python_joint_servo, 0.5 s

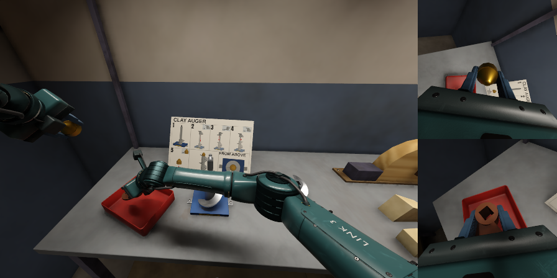R joints 73 -14 -89 67 -129 42 31, 472 303 996, 36 68 -64, 88 -48 -2, 43. L joints 142 84 -115 121 -112 82 98, 463 424 1234, 70 25 -66, 67 -54 51, 40. Torso joints 456. Base. Camera 121 5 1409, 86 4 -50, 5 -100 0
right.servo_j([1.281, -0.252, -1.561, 1.164, -2.248, 0.726, 0.537])
right.gripper.move(0.043)
left.servo_j([2.475, 1.462, -2.007, 2.120, -1.949, 1.438, 1.703])
left.gripper.move(0.040)
torso.move(0.456)
base.move(0.000, 0.000, 0.000)

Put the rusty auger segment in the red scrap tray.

right.servo_j([1.228, -0.256, -1.606, 1.127, -2.301, 0.667, 0.556])
right.gripper.move(0.031)
left.servo_j([2.474, 1.467, -2.008, 2.127, -1.954, 1.437, 1.707])
left.gripper.move(0.030)
torso.move(0.458)
